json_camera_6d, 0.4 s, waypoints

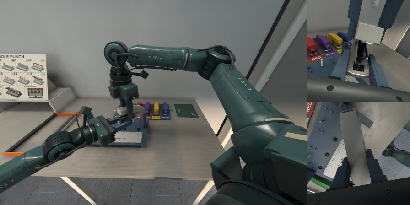R -107 31 413, 0 84 55, 70 39 -60, 30. L -117 75 431, 70 -22 67, 70 39 -60, 34. Base. Camera 1345, 0 -83 -55
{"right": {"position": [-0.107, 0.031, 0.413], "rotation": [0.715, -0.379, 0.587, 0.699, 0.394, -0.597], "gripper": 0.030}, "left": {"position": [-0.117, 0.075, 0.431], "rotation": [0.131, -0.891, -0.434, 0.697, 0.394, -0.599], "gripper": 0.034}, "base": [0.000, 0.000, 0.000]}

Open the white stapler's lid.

{"right": {"position": [-0.082, -0.013, 0.412], "rotation": [0.715, -0.385, 0.583, 0.699, 0.396, -0.596], "gripper": 0.026}, "left": {"position": [-0.117, 0.076, 0.431], "rotation": [0.138, -0.891, -0.432, 0.698, 0.397, -0.596], "gripper": 0.020}, "base": [0.000, 0.000, 0.000]}
